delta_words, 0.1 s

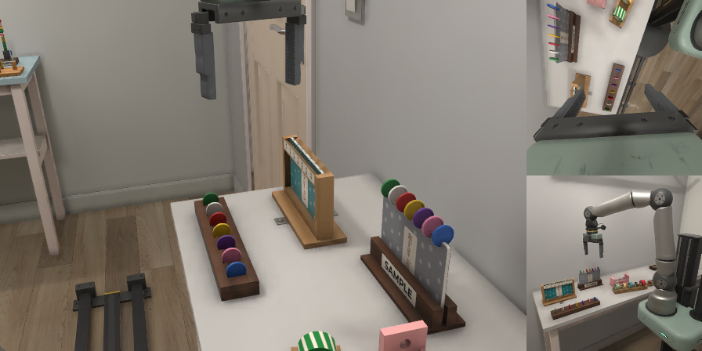R -19 165 643, -2 100 -3, -83 -4 -56, 110. Base. Camera 473, -2 41 91, 100 4 0

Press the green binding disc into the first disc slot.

R left 20 down 9 away 46 tipnear 2 ccw 12 tipright 3
